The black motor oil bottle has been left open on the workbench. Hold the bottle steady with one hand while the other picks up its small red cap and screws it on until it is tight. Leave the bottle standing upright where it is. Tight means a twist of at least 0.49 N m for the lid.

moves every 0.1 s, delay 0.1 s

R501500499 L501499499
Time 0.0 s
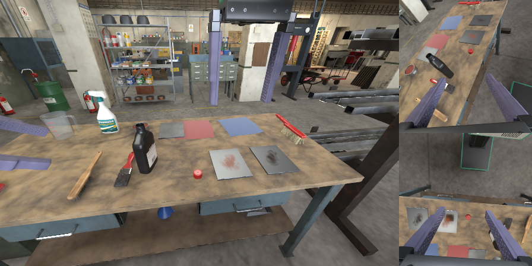C531 R519521309500600500401500485080e557497256 L433540303549566557560522423080e391554222

hold
R500501501500499501500
R498503504501497501500
R496506507501496501500
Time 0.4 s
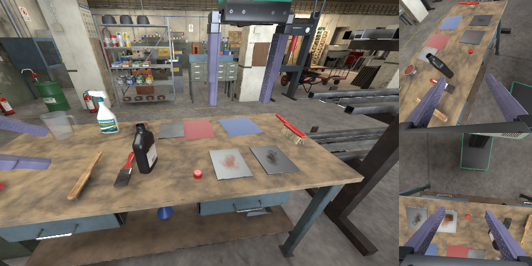C531 R519522309499600500401499484080e557497256 L433540303549566557560522423080e391554222

R493510509502494502500e506504511
R490512512503492503500e509506514
R488513515503490505500e508507515
R485515516504489506500e508509516
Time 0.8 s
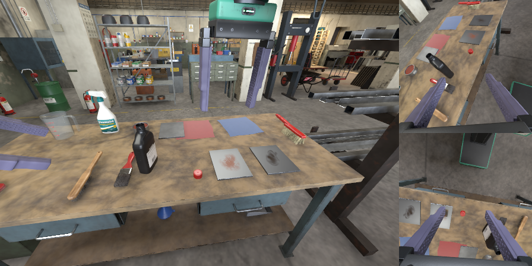C531 R515526314496600503404497474080e559499260 L433540303549566557560522423080e391554222

R482515518505487507500e510511518
R479514519507486508500e512513520
R475513519509485511500e514515521
R473509520511484513500e516518521
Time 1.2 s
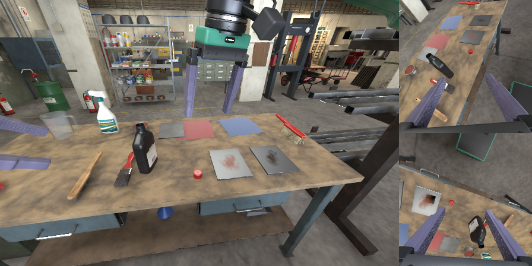C531 R505533323484598509412490454080e563504268 L433540303549566557560522423080e391554222

R472504520513483515500e517521522
R471497520515483518500e519524521
R472488521518484520500e520527520
R475478521521485522500e522530518
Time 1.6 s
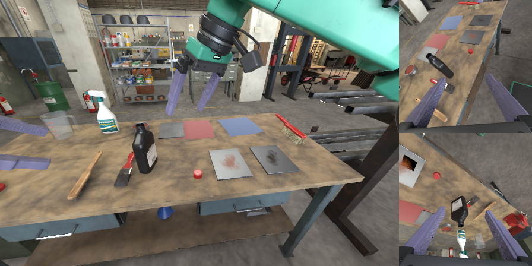C531 R492534332458588520430482431080e569512277 L433540303549566557560522423080e391554222

R481467520524487524500e524533516
R491454520528489526500e525536513
R504443519532492527500e527538508
R520433518537496527500e528539503
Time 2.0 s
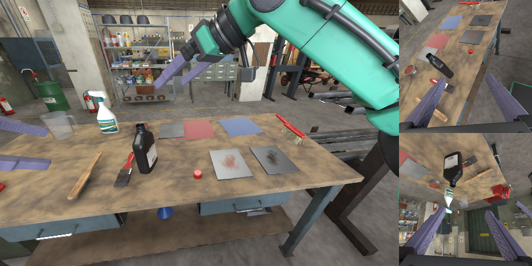C531 R485518341426556537450491414080e579526284 L433540303549566557560522423080e391554221

R536424514543500526500e529540498
R549420507550505523500e528539493
R551426496554509518500e526536489
R541440483552510511500e519526489 L501500498
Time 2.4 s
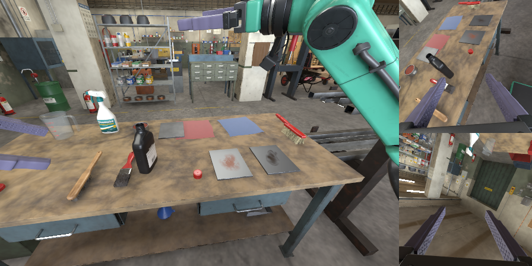C531 R501486347418494557444530423080e590542284 L433540303549566557560522423080e391554222

R526455473546509505500e513519491 Le500499499
R513467466541508502500e508514494
R505475460538506499500e505513497
R498484455535504496500e502512499
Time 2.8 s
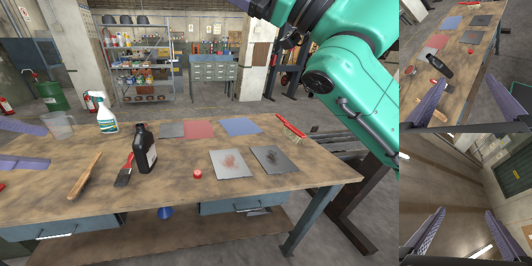C531 R511468335426452548434566464080e597551279 L433540303549566557560522423080e391554222

R493492451533503494500e502510499
R487503449532503491500
R481514449532502488500
R477525452530502485500e503507497
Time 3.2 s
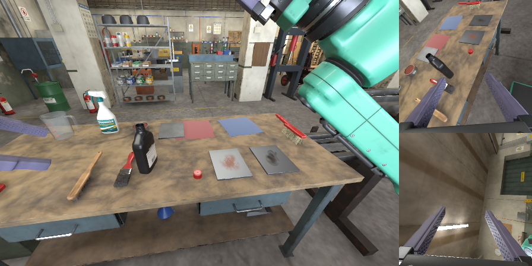C531 R508467314422443526442581505080e599555278 L433540303549566557560522423080e391554221

R473535458528502482500e500506498
R470547466526503479500e500507499
R471555473525504478500e501507498
R474560482523505476500e502505497
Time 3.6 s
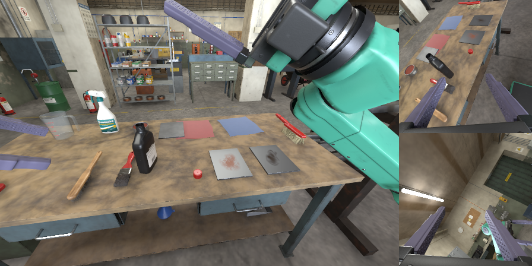C531 R496483297410458509466584542080e600558277 L433540303549566557560522423080e391555222

R478564490520506475500e501504497
R482567500518508475500e501504497
R487567508517509475500e502505497
R494564516515511475500e502504497
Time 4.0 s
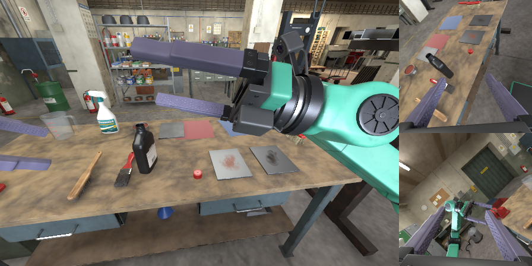C531 R486512295401490512501573569080e601562275 L433540303549566557560522423080e391554222

R500561522513512476500e502504497
R506556526512513477500e502503497
R511550529511514479500e502502497
R515545531511515481500e501503497
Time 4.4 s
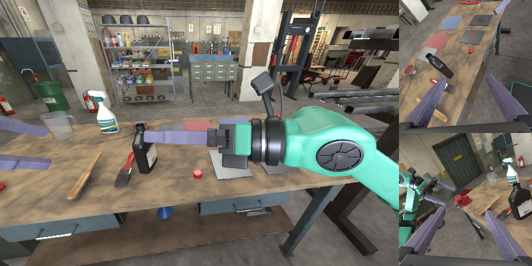C531 R487538306407519531536551578080e603564273 L433540303549566557560522423080e391554222

R518539531510515482500e501502498
R521532530509514484500e501499497
R522526529508514486500e502502498
R523521527507514488500e500502499
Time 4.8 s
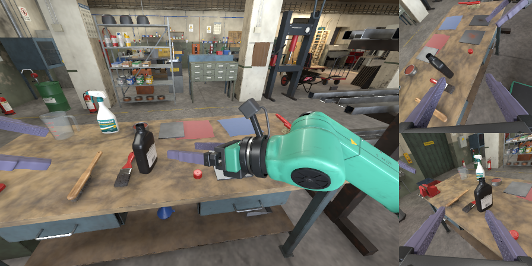C531 R493553318420533551560530574080e604565271 L433540303549566557560522423080e391554222

R522517524507513489500e500502500
R521513521506511491500e500501499
R520509518505510492500e500503500
R518506515505509493500
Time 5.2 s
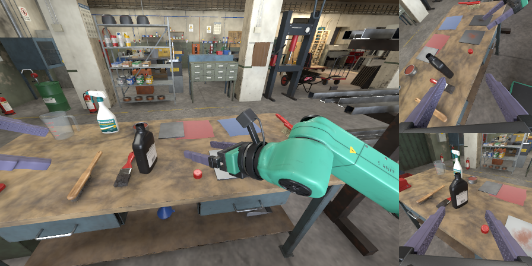C531 R503562331439538570578510562080e604565270 L433540303549566557560522423080e391554222

R515504511504508495500
R512503508503506497500
R509502506502504498500
R506500503501503498500
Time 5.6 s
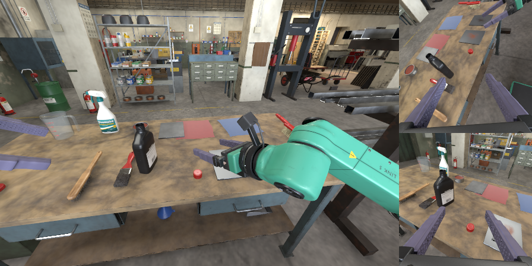C531 R509564335449538577584502555080e605565270 L433540303549566557560522423080e391554222

hold
hold
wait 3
R501499498
hold
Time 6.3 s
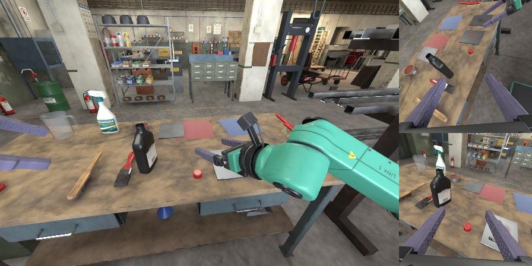C531 R510564337451538579585500552080e604565270 L433540303549566557560522423080e391554222

hold
R499514505501500500484 L502508507502497498500
R498530513 L504518517503494496500
R497540517 L505528525505491494500
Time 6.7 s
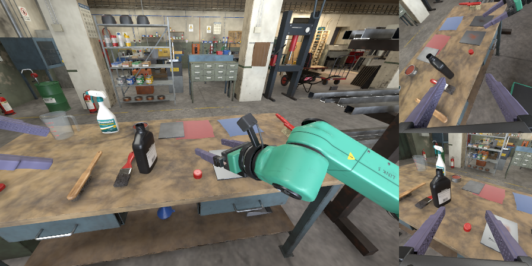C531 R510567337452538579585500552080e605566269 L433542304549564559562522424080e391552217

R496546520 L504536533507488492500
R495549522 L503540536507487491500
R495550522 L504540536507487491500
R495549521 L504540536507487491500
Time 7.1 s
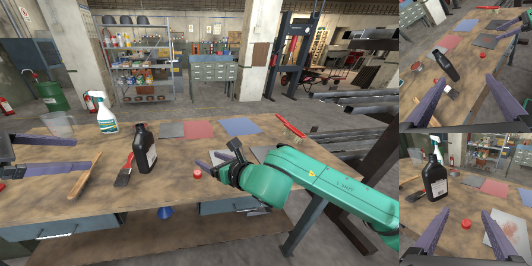C531 R508586347451537579585500552064e602573270 L435557318545555571575520437080e393547208

R495548520 L504539535507487491500
R496543518 L504539534507486492500
R497535514 L505539534507486492500
R499520507 L505537532507488492500
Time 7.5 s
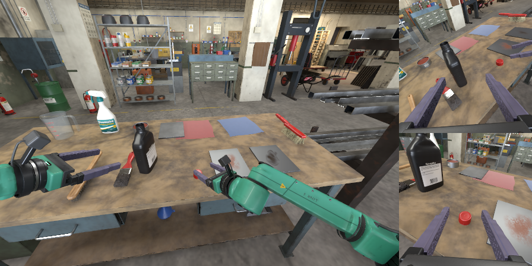C531 R505606356451537579585500553064e597583271 L436574334536542583588515455080e391552215

R500507502 L504536530507488492500
L504536529506488492500
R501499498 L504535531506488492500e512547528
L502532529506488493500e517551522
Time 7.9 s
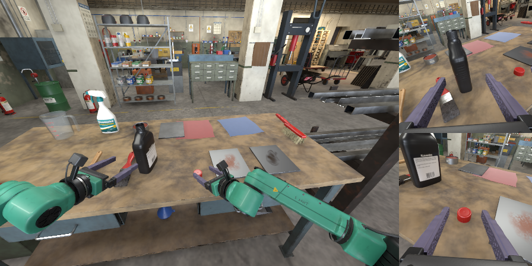C531 R505612358451537579585500553064e596585271 L438589346526531592595508470080e392566227

L500526523505490494500e520546515
L500516513503493496500e516533508
L500507504e509517503
hold
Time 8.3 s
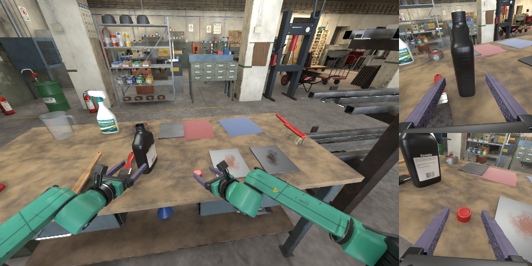C531 R505612357451537579585500552064e596585271 L438602358515521597599500485080e398585234

hold
hold
hold
R500499500
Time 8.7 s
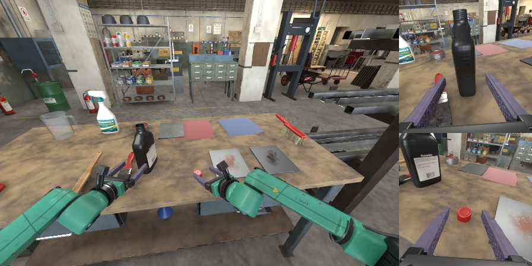C531 R505612358451537579585500552064e596585271 L438603358514521597599500486080e399586234

L501497499
R500499500
hold
hold
